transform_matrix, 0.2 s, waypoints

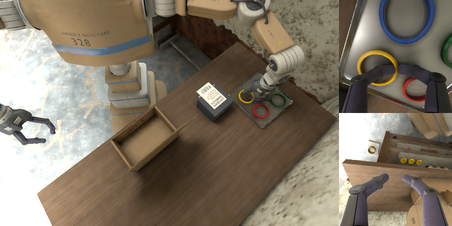R 437 -215 971, 20 26 -94, -67 74 6, 26, tips 0 -21 146, 0 21 147. L 307 659 821, 0 0 -100, 43 90 0, 2, tips 0 11 129, 0 -7 129. Base. Camera 633 251 1585, -36 0 -93, 9 100 -3
right matrix: -0.718 -0.666 0.205 0.437 -0.617 0.744 0.257 -0.215 -0.323 0.058 -0.944 0.971; gripper: 0.026; thumb: 0.000 -0.021 0.146; index: 0.000 0.021 0.147
left matrix: -0.902 0.433 0.000 0.307 0.433 0.902 0.001 0.659 0.001 0.001 -1.000 0.821; gripper: 0.002; thumb: 0.000 0.011 0.129; index: 0.000 -0.007 0.129
base: 0.000 0.000 0.000

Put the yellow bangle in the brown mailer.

right matrix: -0.717 -0.666 0.205 0.437 -0.617 0.744 0.257 -0.215 -0.324 0.058 -0.944 0.971; gripper: 0.027
left matrix: -0.902 0.432 0.000 0.307 0.432 0.902 0.001 0.659 0.001 0.001 -1.000 0.826; gripper: 0.000; thumb: 0.000 0.007 0.127; index: 0.000 -0.001 0.126
